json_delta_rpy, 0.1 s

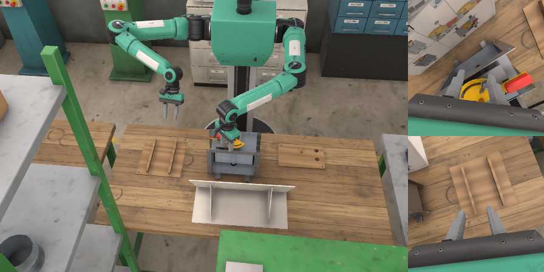R 535 -321 195, 47 -7 -88, -15 -99 0, 40. L 726 -32 235, 1 0 -100, -71 -70 0, 43. Base. Camera 1870 54 1579, -66 -11 -75, -12 99 -4

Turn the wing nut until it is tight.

{"left": {"position": {"x": -5.8, "y": 0.4, "z": 0.2}, "grip": 0.40}}
